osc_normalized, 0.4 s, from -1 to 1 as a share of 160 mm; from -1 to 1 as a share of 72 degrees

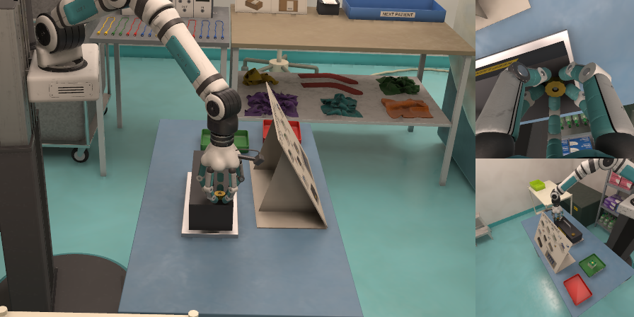R 468 -500 931, 0 0 -100, -99 -16 0, 30, tips 0 -22 147, 22 -7 147, 13 18 147, -14 19 146, -22 -7 147. Base. Camera 204 -1991 1802, 18 87 -45, 98 -18 4

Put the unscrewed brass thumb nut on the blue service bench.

[0.000, 0.000, 0.000, 0.000, 0.001, 0.152, 0.88, 0.000, 0.050, -0.024, -0.066, 0.019, -0.035, -0.039, -0.059, -0.039, 0.038, -0.047, -0.033, 0.064, 0.019, -0.035, 0.000, 0.000, 0.000]
